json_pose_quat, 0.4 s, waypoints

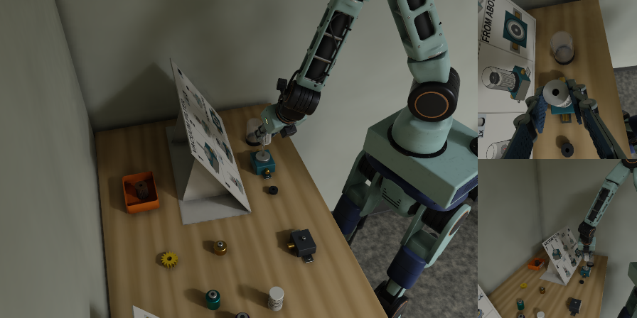R 276 -308 143, -12 -54 -83, -98 22 0, 32. Camera 929 428 1001, -43 -57 -70, -80 60 1
{"arm": {"position": [0.276, -0.308, 0.143], "rotation": [0.227, 0.599, -0.746, 0.182], "gripper": 0.032}}

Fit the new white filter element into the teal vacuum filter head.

{"arm": {"position": [0.275, -0.315, 0.124], "rotation": [0.228, 0.600, -0.745, 0.184], "gripper": 0.000}}
